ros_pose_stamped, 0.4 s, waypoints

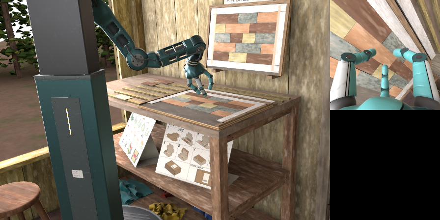R 350 -400 64, 27 -31 -91, -33 -92 22, 47, tips 0 -33 152, 27 16 152, -27 16 152. Base. Camera -1157 -704 452, 91 31 -29, 30 -95 -8
pose: {position: {x: 0.3501, y: -0.3995, z: 0.0643}, orientation: {x: 0.966, y: -0.150, z: 0.158, w: 0.137}}
gripper: {position: 0.0474}
thumb: {thumb_x: 0.0000, thumb_y: -0.0328, thumb_z: 0.1521}
index: {index_x: 0.0274, index_y: 0.0158, index_z: 0.1517}
middle: {middle_x: -0.0273, middle_y: 0.0158, middle_z: 0.1519}
base: {forward: 0.0000, left: 0.0000, turn_left: 0.000}

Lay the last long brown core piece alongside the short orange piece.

pose: {position: {x: 0.4235, y: -0.3927, z: 0.0819}, orientation: {x: 0.930, y: 0.197, z: 0.186, w: 0.250}}
gripper: {position: 0.0503}
thumb: {thumb_x: 0.0000, thumb_y: -0.0336, thumb_z: 0.1527}
index: {index_x: 0.0291, index_y: 0.0162, index_z: 0.1523}
middle: {middle_x: -0.0288, middle_y: 0.0171, middle_z: 0.1525}
base: {forward: -0.0001, left: 0.0000, turn_left: 0.000}
